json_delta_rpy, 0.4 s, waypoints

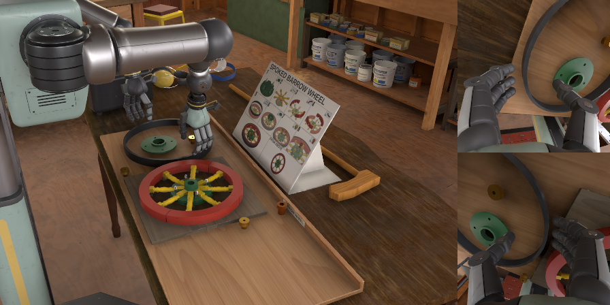R 457 160 835, -6 21 -98, 35 -91 -22, 64, tips 0 -42 145, 23 40 146, 0 40 146, -23 40 146. L 359 414 835, 8 -23 -97, 34 -91 24, 64, tips 0 42 145, 23 -39 147, 0 -39 147, -23 -39 147. Base. Camera 20 -1168 1587, 34 80 -49, 92 -40 0

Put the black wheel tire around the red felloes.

{"right": {"position": {"x": -0.2, "y": 7.1, "z": -22.8}, "rotation": {"roll": -0.5, "pitch": -0.1, "yaw": -0.5}, "thumb": {"thumb_x": 0.0, "thumb_y": -0.8, "thumb_z": 0.0}, "index": {"index_x": 0.0, "index_y": 0.4, "index_z": 0.0}, "middle": {"middle_x": 0.0, "middle_y": 0.4, "middle_z": 0.0}, "ring": {"ring_x": 0.0, "ring_y": 0.4, "ring_z": 0.0}}, "left": {"position": {"x": 9.1, "y": -11.1, "z": -24.7}, "rotation": {"roll": -0.1, "pitch": 0.0, "yaw": 0.5}, "thumb": {"thumb_x": 0.0, "thumb_y": -0.4, "thumb_z": 0.0}, "index": {"index_x": 0.0, "index_y": 0.0, "index_z": 0.2}, "middle": {"middle_x": 0.0, "middle_y": 0.0, "middle_z": 0.2}, "ring": {"ring_x": 0.0, "ring_y": 0.0, "ring_z": 0.2}}}
